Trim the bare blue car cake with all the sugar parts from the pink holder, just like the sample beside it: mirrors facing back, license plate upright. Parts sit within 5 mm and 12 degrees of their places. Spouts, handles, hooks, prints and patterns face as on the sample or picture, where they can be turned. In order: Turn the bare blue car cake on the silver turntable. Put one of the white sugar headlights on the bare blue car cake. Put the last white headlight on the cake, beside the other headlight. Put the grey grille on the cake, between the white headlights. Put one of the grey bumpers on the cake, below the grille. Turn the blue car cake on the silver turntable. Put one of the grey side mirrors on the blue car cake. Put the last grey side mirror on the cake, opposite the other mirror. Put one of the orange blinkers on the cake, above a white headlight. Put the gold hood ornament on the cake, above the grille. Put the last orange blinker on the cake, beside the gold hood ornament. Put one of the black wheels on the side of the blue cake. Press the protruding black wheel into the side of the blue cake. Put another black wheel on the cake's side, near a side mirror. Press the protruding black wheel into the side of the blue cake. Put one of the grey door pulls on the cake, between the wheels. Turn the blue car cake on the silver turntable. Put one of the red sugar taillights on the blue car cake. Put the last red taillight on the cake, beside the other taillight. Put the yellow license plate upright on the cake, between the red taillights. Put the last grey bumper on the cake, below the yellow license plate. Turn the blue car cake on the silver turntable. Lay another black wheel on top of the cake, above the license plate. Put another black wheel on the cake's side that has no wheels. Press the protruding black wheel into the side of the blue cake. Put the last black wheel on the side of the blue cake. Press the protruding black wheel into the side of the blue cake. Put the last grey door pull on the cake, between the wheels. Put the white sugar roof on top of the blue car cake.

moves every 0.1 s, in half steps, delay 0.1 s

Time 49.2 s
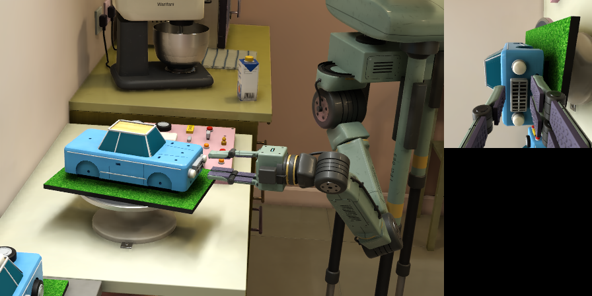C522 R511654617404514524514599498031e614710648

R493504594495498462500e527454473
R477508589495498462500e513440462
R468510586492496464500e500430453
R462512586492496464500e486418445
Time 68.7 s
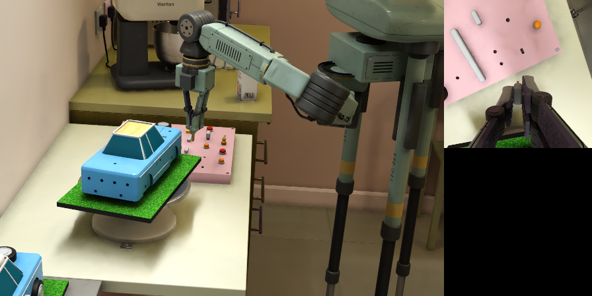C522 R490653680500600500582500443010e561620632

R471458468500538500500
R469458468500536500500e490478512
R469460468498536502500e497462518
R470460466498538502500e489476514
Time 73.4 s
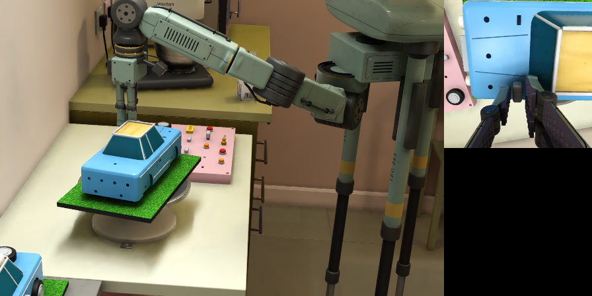C522 R457640644500600500477500403019e541615644

R534492571500466500500
R535506576500464500500
R538512580500462500500e528490489
R538514582502462500500e526486493
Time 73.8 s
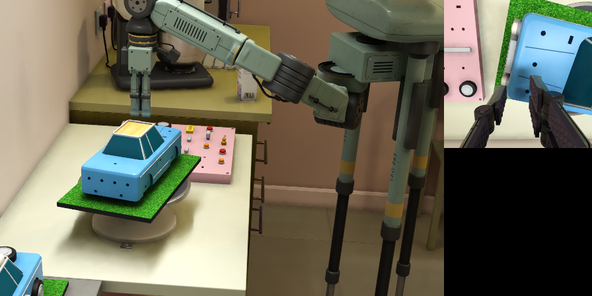C522 R464639660499600499502499400028e547612642

R538516580502464498500e521486496
R536518578502464498500
R538518580502462498500
R538518580502462500500
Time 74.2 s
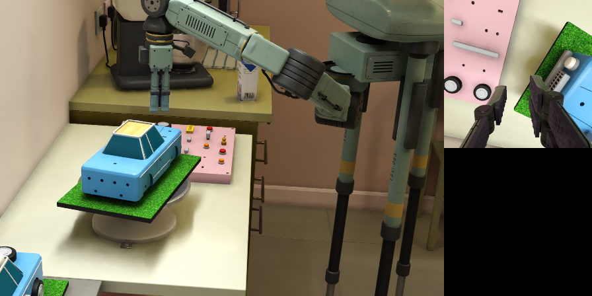C522 R473642677500600499530500404028e551609642

R536520580500464500500e496504501
R536520580500464498500e491504502
R536522580502464498500e485508503
R538522580502462500500e481510505
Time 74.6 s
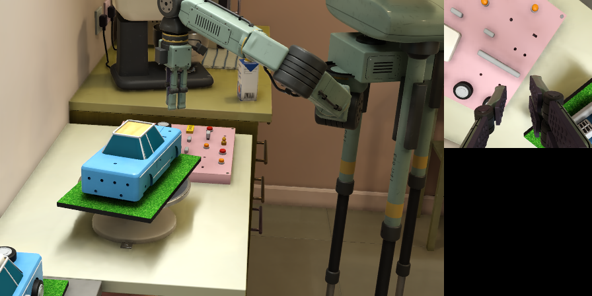C522 R480647695500600499555499416028e549609642

R536524578502464500500e473516505
R535524576502464498500e470512509
R537528576502462498500e465514514
R537530576500462500500e462514517
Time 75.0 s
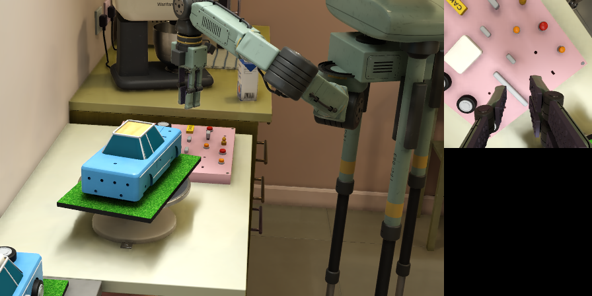C522 R488652712500600499576500435028e543612644

R535532574500464500500e458518519
R533538573502464498500e457516523
R530544569502464498500e467502524
R529552562500462500500e465508524
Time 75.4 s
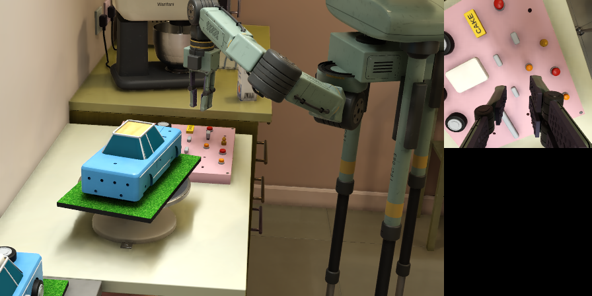C522 R497661730500600499592500461028e535614650

R525564551500462500500e462524519
R517572538502466500500e469528513
R509568520502476500500e483520503
R503558507502486500500e492516499
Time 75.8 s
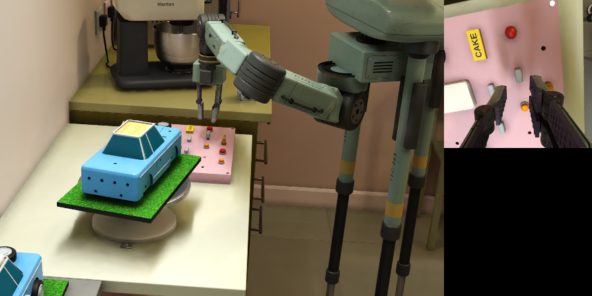C522 R501676739500600499599500484028e528618653

R500544500
R500530498
R500516500
hold
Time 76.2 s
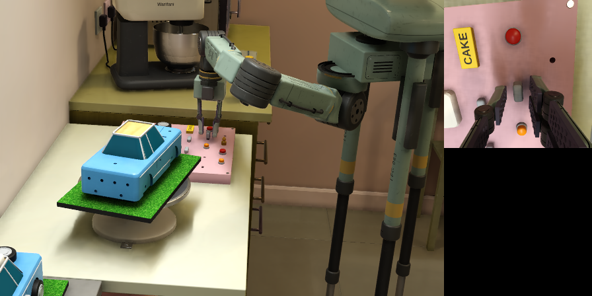C522 R501683739500600500599500487028e527621652

hold
hold
R500500500500500500473
hold
hold
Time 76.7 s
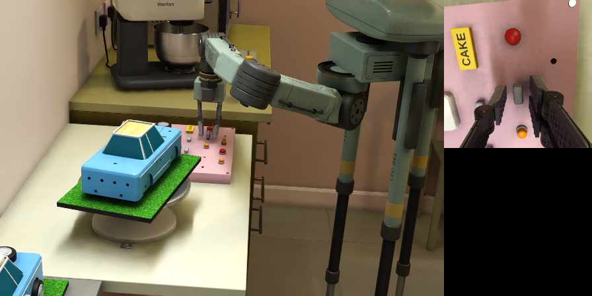C522 R501683739500600500599500487025e527621652

hold
hold
hold
hold
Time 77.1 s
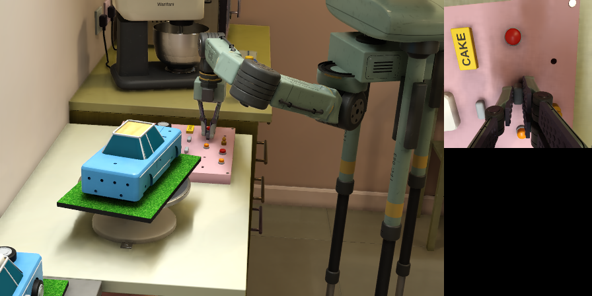C522 R501683739500600500599500487011e527621652

hold
R500490498
R500476498
R499462496500504500500
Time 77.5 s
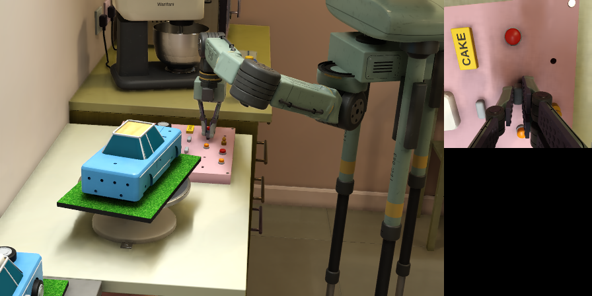C522 R501682739500600500599500487010e528620652

R496450489500510500500
R491444470500520500500
R487442449500530500500
R484446434498536500500
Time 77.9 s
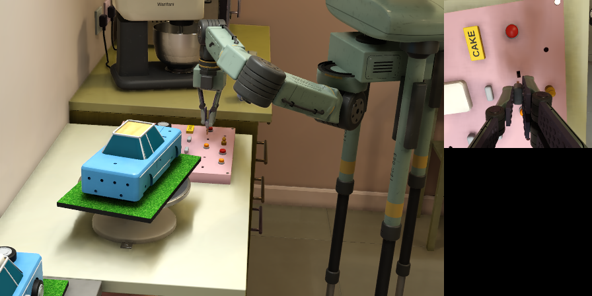C522 R500671734500600500597501476010e532620648

R481450425498538500500
R482454423498538500500
R482454421498538500500e544498470
R480456421498540500500e551480475
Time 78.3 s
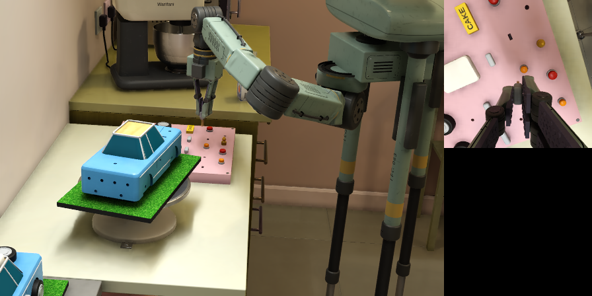C522 R495658716500600500584500446010e540622641

R480458421498538500500e542488479
R480460421500538500500e544486482
R480462421500538500500e541486485
R482462421498538500500e541480489
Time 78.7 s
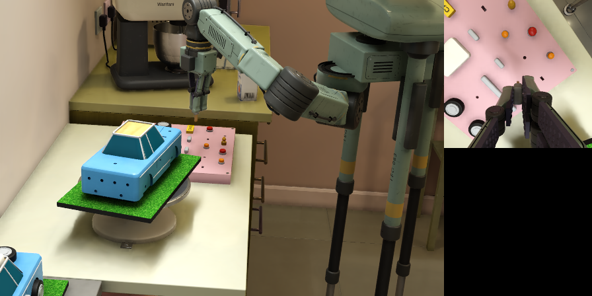C522 R492650700500600501568500426010e550619637

R482462421498538500500e534482492
R480462419498538500500e533476496
R479464417498540502500e525486496
R479466417500538502500e517496495
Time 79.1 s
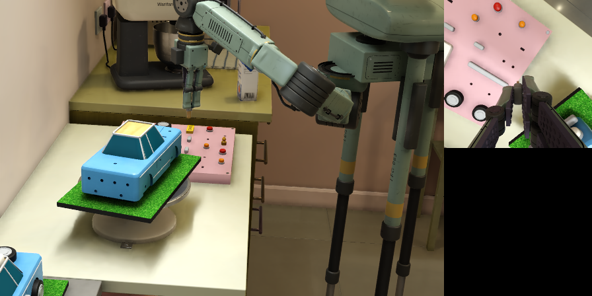C522 R488642682500600500544500410010e557616636

R478470419500538500500e516486501
R480472419498538500500e512486502
R479472415498540502500e506494501
R477476414498538502500e501492504
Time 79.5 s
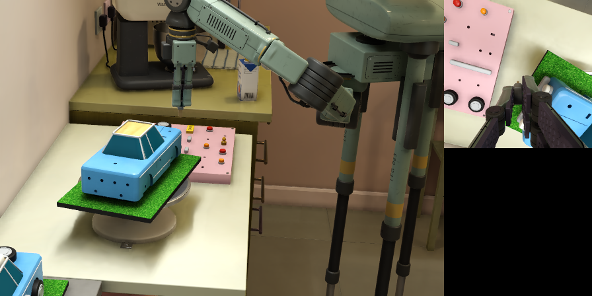C522 R483635664500600500517500401010e559614636

R478480412498538500500e501484508
R479488417498538500500e499486508
R480500419498536502500e495496503
R482512434498532502500e494506499
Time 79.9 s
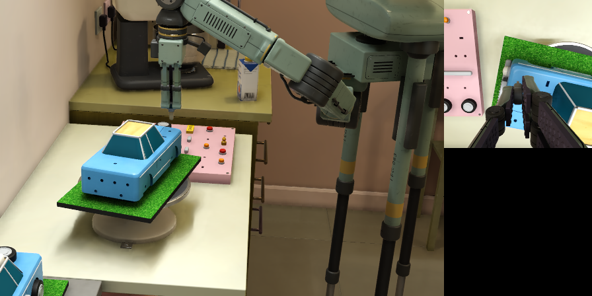C522 R479631643500600500485501401010e559612637

R487520461500522502500e497512495
R493518484498512502500
R499510496498506500500
R500502500
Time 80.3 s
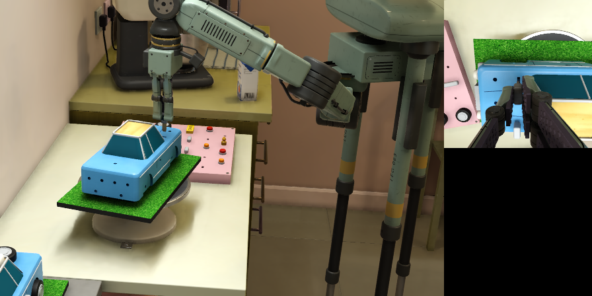C522 R477635637500600500474500403010e558614636

hold
hold
R500508502
R500514502
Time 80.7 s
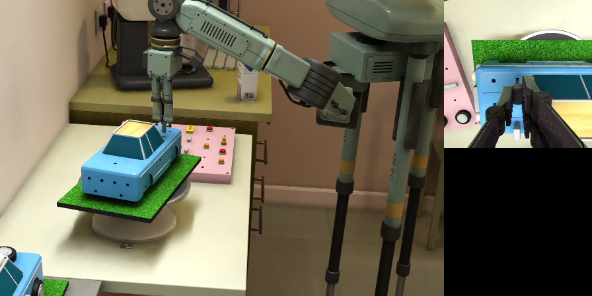C522 R477635637500600500473500404010e558614636

R500516500
R500516500
R500516500
R500518500
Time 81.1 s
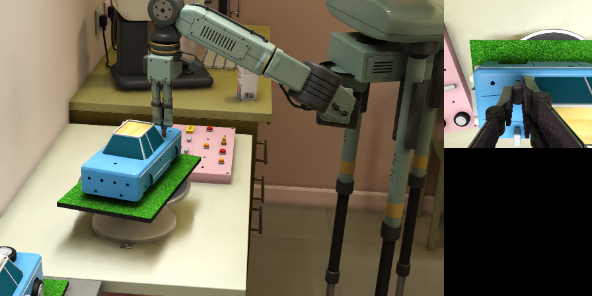C522 R477638637500600500473500404010e559616635

R500520500
R500520500
R500518500
R500516500
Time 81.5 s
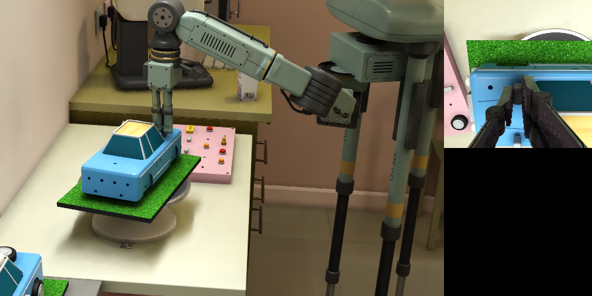C522 R477642637500600500474500404010e559618634

hold
R498510500
hold
hold
